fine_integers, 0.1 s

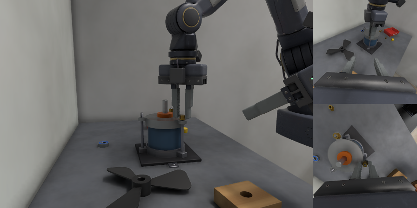R 494 -219 124, 0 0 -100, -62 78 0, 20. L 443 -35 157, 35 -77 -53, -91 -41 0, 56. Base. Camera 790 266 235, -42 -90 -15, -91 42 -1
49355,-21938,12372,10372,-29637,59,2023,44329,-3509,15726,19880,-12835,11022,5577,0,0,0

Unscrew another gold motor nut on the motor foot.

49339,-21883,12411,11465,-29221,54,23,44326,-3515,15723,19880,-12840,11023,5577,-18,0,-4
